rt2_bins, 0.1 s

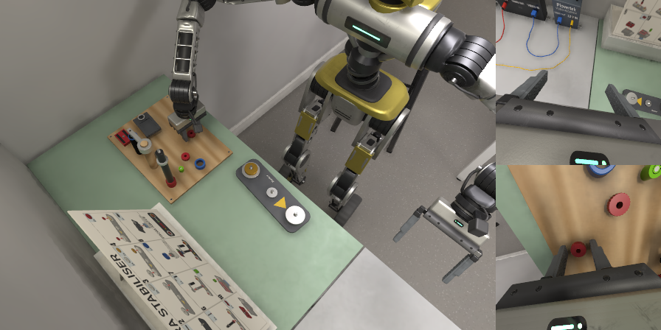R 426 -345 15, 0 0 -100, 99 -13 0, 42. L 428 383 246, 69 -6 -72, -10 -99 -2, 110. Base. Camera 824 224 1004, -38 -31 -87, -64 77 1

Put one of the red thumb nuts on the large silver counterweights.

0 128 128 128 128 128 128 178 128 128 128 128 128 128 0 128 128 128
